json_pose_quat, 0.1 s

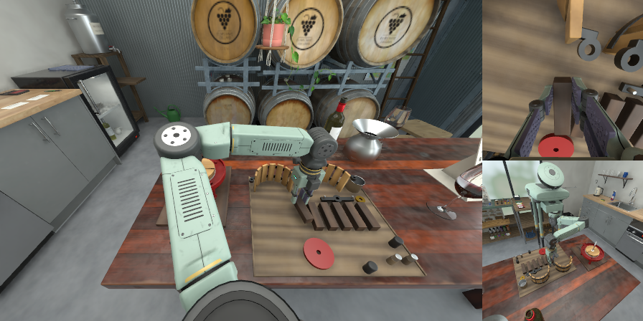R 609 -215 62, 0 0 -100, 22 -97 0, 27. Base. Head 0 40. Camera 242 0 554, 77 0 -64, 0 -100 0
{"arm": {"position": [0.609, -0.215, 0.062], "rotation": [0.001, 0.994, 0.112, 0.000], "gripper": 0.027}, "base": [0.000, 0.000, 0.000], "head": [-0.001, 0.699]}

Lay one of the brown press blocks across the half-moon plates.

{"arm": {"position": [0.618, -0.195, 0.106], "rotation": [0.002, 0.995, 0.103, 0.000], "gripper": 0.016}}
